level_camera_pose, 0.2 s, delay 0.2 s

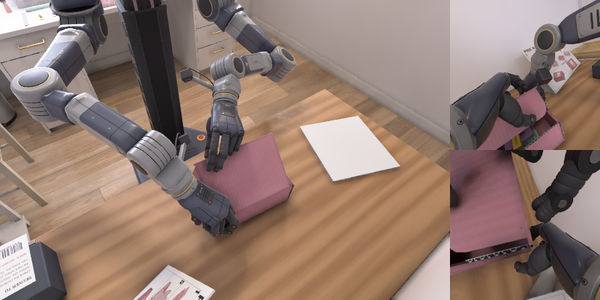R -18 581 252, -3 99 -17, 98 0 -21, 51, tips 15 14 125, 23 81 125, 6 79 125, -10 41 66, -21 39 59. L -24 485 367, -24 80 -55, -22 50 84, 61, tips 14 -8 124, 23 -84 125, 6 -84 125, -10 -40 64, -22 -39 60. Base. Camera 639, 2 77 63, 100 -2 0
R495645313497599483598500479051t500500500i500500500m500500500r500500500l500500500 L494621342476580445478550584061t500500500i500500500m500500500r500500500l500500500 B500500500

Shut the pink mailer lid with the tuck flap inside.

R496646313497599484598500480050i500497500r500500499l500500499 L495625340476581446478550584060t500498500r500500503l500500499
